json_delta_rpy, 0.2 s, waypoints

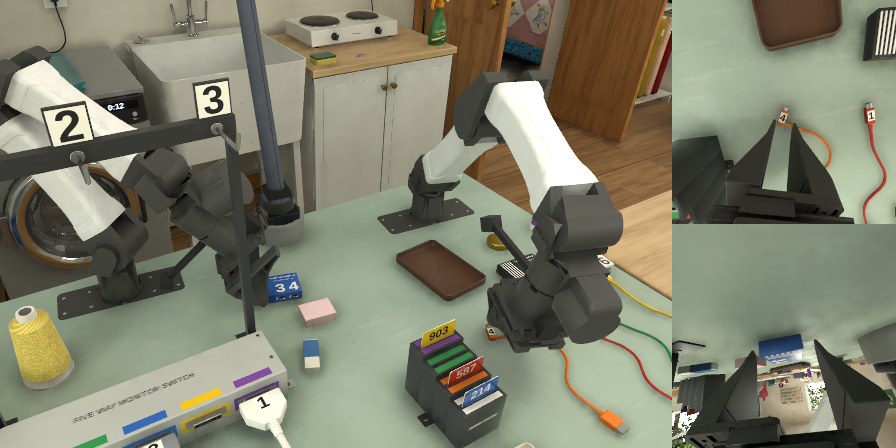R 162 -93 20, 9 66 -74, -99 15 2, 75. L 400 208 42, -24 -2 -97, 23 97 -7, 22. Camera 856 -271 607, -76 35 -55, 41 91 1

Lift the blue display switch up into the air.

{"right": {"position": {"x": 1.5, "y": -6.6, "z": -4.6}, "rotation": {"roll": 0.4, "pitch": -0.2, "yaw": 0.4}}, "left": {"position": {"x": 0.7, "y": -2.1, "z": -17.2}, "rotation": {"roll": 4.0, "pitch": -0.3, "yaw": -8.5}}}
